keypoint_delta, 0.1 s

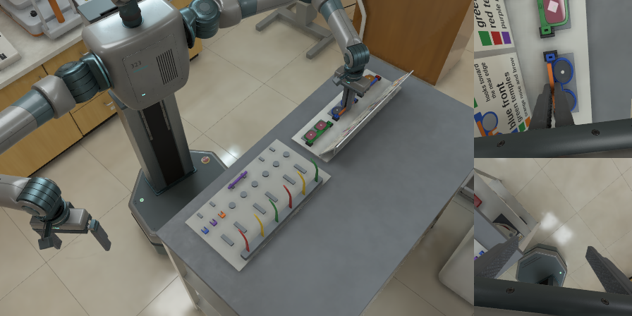R -490 1050 480, 0 100 0, -100 0 6, 128. L 347 1279 1137, 1 100 0, -72 0 70, 6. Base. Camera 1316, -5 81 58, 100 7 0

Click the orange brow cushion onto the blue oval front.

R500500500500500500500500500 L498503504502500496493500504
